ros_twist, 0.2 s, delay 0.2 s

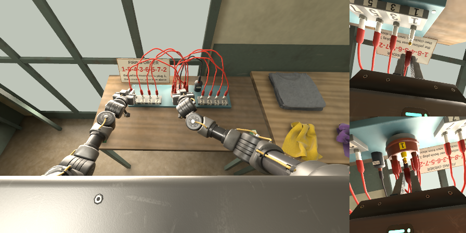R 662 -35 154, 86 10 -50, -11 99 0, 16. L 690 261 129, 90 -14 -42, 15 99 0, 16. Base. Head 0 60. Camera 118 0 817, 50 0 -87, 0 -100 0

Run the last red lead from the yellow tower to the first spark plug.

right_twist: {linear: {x: 0.013, y: 0.000, z: -0.008}, angular: {x: 0.00, y: 0.00, z: 0.00}}
right_gripper: {position: 0.000}
left_twist: {linear: {x: 0.014, y: -0.002, z: -0.013}, angular: {x: 0.00, y: 0.00, z: 0.00}}
left_gripper: {position: 0.000}
cmd_vel: {linear: {x: 0.000, y: 0.000}, angular: {z: 0.00}}
head: {pan: 0.00, tilt: 0.00}
